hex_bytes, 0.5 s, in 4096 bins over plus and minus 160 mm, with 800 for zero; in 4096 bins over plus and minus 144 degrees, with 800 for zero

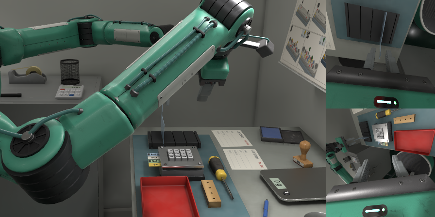R 85 233 891, -10 75 65, 7 66 -75, 55. L 8 421 1366, 0 100 2, -100 0 -8, 24. Base. Camera 559, 1 31 95, 100 -3 0

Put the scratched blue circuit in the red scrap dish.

80080080080080080080480880684C800800800C72800800800
